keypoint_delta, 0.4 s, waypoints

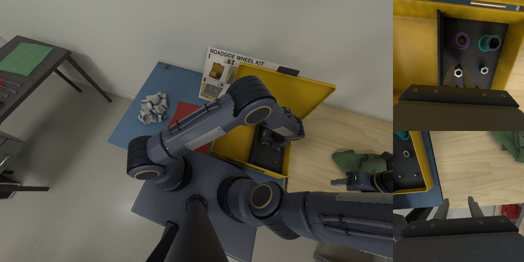R 557 574 17, 0 100 0, 94 0 -34, 46. L 368 703 231, 4 99 10, 94 0 -34, 18. Base. Head 21 67. Camera 786, 0 92 39, 100 0 0

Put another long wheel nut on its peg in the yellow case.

R500500500 L499508500484500506518500493 B500500500
